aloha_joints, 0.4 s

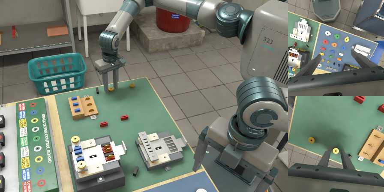R joints 66 91 -84 109 -96 73 -59, 413 -594 21, 0 0 -100, 98 -20 0, 40. L joints 105 20 -89 76 102 -99 57, 682 92 294, 0 0 -100, 0 100 0, 128. Torso joints 736. Base. Camera 1069 154 845, -58 -48 -66, -67 74 5
[1.830, 0.347, -1.559, 1.321, 1.783, -1.726, 0.994, 1.00, 1.156, 1.585, -1.465, 1.909, -1.672, 1.275, -1.032, 0.31, 0.736, 0.000, 0.000, 0.000]

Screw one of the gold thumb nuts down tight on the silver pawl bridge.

[1.829, 0.347, -1.559, 1.321, 1.783, -1.726, 0.994, 1.00, 1.145, 1.581, -1.471, 1.903, -1.679, 1.258, -1.031, 0.31, 0.736, 0.000, 0.000, 0.000]
